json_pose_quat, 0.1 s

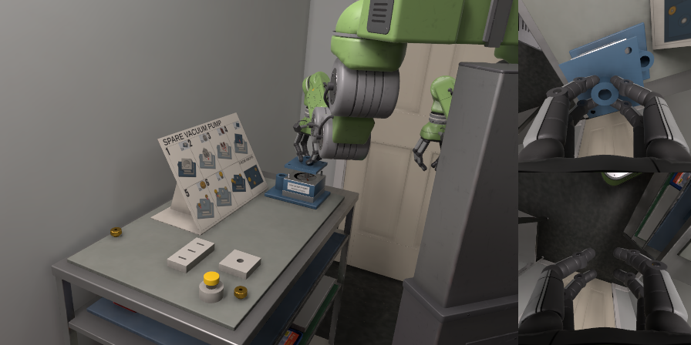R 475 -345 173, 0 0 -100, 34 94 0, 26, tips 19 -21 147, 18 21 146, -18 21 147, -18 -21 146. L 641 24 159, 2 1 -100, 91 41 2, 14, tips 19 15 146, 18 -15 146, -18 -15 146, -18 15 146. Base. Camera -638 645 644, 88 -31 -36, -31 -95 5
{"right": {"position": [0.475, -0.345, 0.173], "rotation": [0.000, -0.175, -0.985, 0.001], "gripper": 0.026, "thumb": [0.019, -0.021, 0.147], "index": [0.018, 0.021, 0.146], "middle": [-0.018, 0.021, 0.147], "ring": [-0.018, -0.021, 0.146]}, "left": {"position": [0.641, 0.024, 0.159], "rotation": [0.003, 0.542, 0.841, 0.009], "gripper": 0.014, "thumb": [0.019, 0.015, 0.146], "index": [0.018, -0.015, 0.146], "middle": [-0.018, -0.015, 0.146], "ring": [-0.018, 0.015, 0.146]}, "base": [0.000, 0.000, 0.000]}

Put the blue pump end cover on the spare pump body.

{"right": {"index": [0.018, 0.021, 0.147], "ring": [-0.018, -0.021, 0.147]}, "left": {"position": [0.641, 0.024, 0.147], "gripper": 0.000, "thumb": [0.018, 0.000, 0.139], "index": [0.019, 0.006, 0.136], "middle": [-0.017, 0.004, 0.138], "ring": [-0.017, -0.006, 0.136]}}
